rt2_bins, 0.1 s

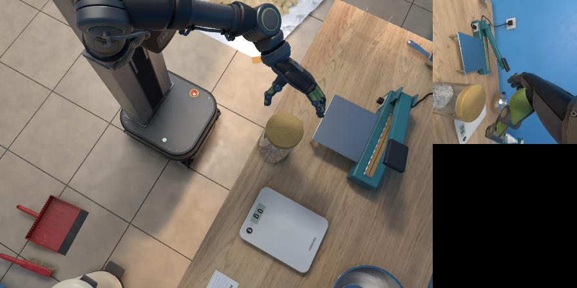R 521 -66 270, 24 -58 -78, 95 31 7, 83, tips 17 -11 108, 25 109 104, 7 111 109, -11 111 104, -31 106 85. Camera 502 -416 981, -13 24 -96, 87 49 1

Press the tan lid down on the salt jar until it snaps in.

1 128 128 128 128 128 128 0 128 128 128 128 128 128 128 128 128 128 128 128 128 128 128
